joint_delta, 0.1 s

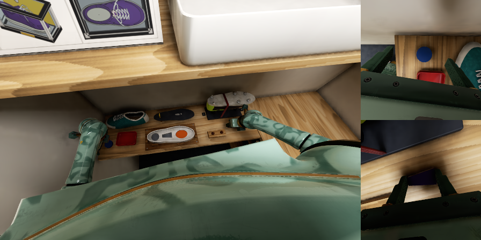R joints -2 52 -32 89 47 -53 52, 343 -420 19, 32 -5 -95, -16 -99 0, 57. L joints 4 17 -10 96 32 -113 120, 380 356 85, 11 37 -92, 96 -29 -1, 110. Torso joints 497. Base. Camera 88 -15 716, 46 -11 -88, -23 -97 0

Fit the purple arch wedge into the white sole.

R489523511548512468530490
